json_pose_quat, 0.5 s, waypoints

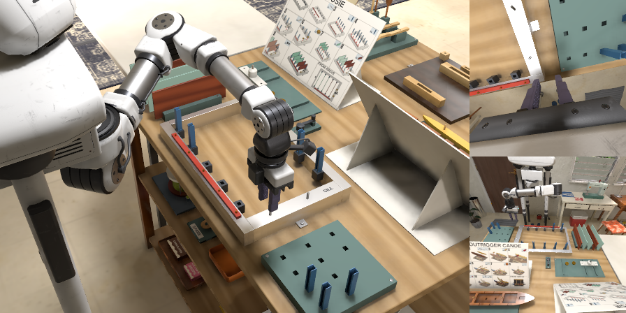R 565 -142 152, 0 0 -100, -1 -100 0, 30. Base. Camera 87 -824 992, 38 66 -65, 86 -50 0
{"arm": {"position": [0.565, -0.142, 0.152], "rotation": [0.002, -1.000, 0.005, 0.001], "gripper": 0.030}, "base": [0.000, 0.000, 0.000]}

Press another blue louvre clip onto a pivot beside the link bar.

{"arm": {"position": [0.567, -0.303, 0.125], "rotation": [0.000, -1.000, 0.005, 0.001], "gripper": 0.036}}
